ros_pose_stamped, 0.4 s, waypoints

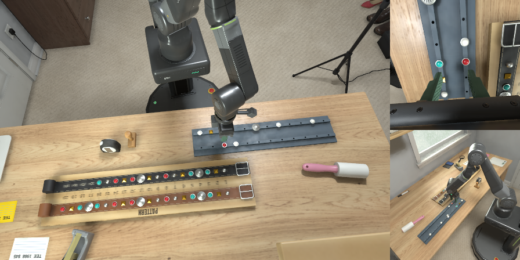R 501 95 91, 0 0 -100, 99 -12 0, 46. Base. Camera 870 -47 928, -43 5 -90, 21 98 -5
pose: {position: {x: 0.5007, y: 0.0954, z: 0.0905}, orientation: {x: 0.749, y: 0.663, z: 0.000, w: 0.002}}
gripper: {position: 0.0464}
base: {forward: 0.0000, left: 0.0000, turn_left: 0.000}

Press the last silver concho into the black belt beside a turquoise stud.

pose: {position: {x: 0.4877, y: 0.1967, z: 0.0856}, orientation: {x: 0.749, y: 0.663, z: 0.002, w: -0.001}}
base: {forward: -0.0001, left: 0.0002, turn_left: 0.000}
